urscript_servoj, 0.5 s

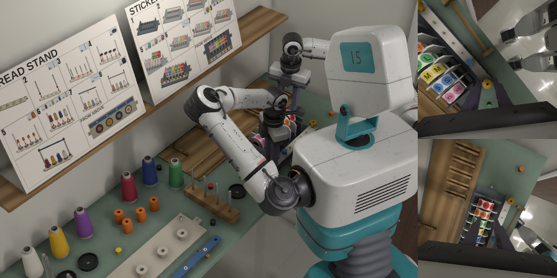R joints 102 20 -88 79 -80 98 115, 506 -79 130, 0 0 -100, -81 -58 0, 36. L joints 121 19 -118 111 -67 66 162, 376 55 51, 0 0 -100, -99 14 0, 35. Torso joints 276. Base. Camera -810 832 1382, 68 -32 -66, -44 -90 -2
servoj([1.7795, 0.3454, -1.5352, 1.3830, -1.3962, 1.7106, 2.0034]) # right
rq_move(183) # right
servoj([2.1100, 0.3296, -2.0557, 1.9443, -1.1617, 1.1453, 2.8261]) # left
rq_move(186) # left
set_torso([0.276])
set_base([0.000, 0.000, 0.0000])

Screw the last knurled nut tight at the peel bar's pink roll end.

servoj([2.1100, 0.3313, -2.0556, 1.9463, -1.1635, 1.1440, 2.8294]) # left
rq_move(255) # left
set_base([0.000, 0.000, -0.0001])
